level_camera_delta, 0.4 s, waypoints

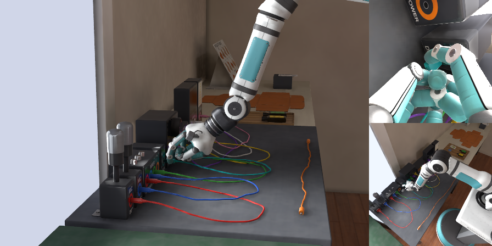R -35 477 1655, -74 66 13, -3 -23 97, 22, tips 0 20 117, 9 -13 142, -1 15 141, 18 -13 97, 23 8 75. Base. Camera 519, 0 21 98, 100 0 0

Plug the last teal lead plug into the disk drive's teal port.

R492499502500500501499t500509483i497514497m505488497r495497497l497499518 B500500500
